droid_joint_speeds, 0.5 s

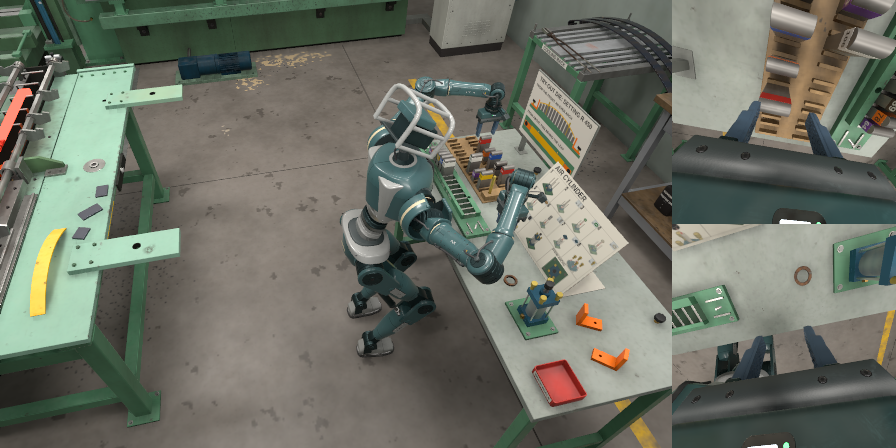R joints 154 73 -115 120 -55 113 -130, 291 -321 1091, -1 0 -100, 0 -100 0, 54. L joints 117 42 -113 72 -70 93 -63, 545 308 993, -1 1 -100, -100 0 1, 64. Torso joints 306. Base. Camera -487 -1217 2229, 14 67 -73, 98 -22 -1

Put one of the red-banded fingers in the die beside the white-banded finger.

[0.00, 0.00, 0.00, 0.00, 0.00, 0.00, 0.00, 0.51, -0.04, -0.05, 0.00, -0.14, 0.00, 0.01, -0.09, 0.42, 0.000, 0.000, 0.000, 0.000]
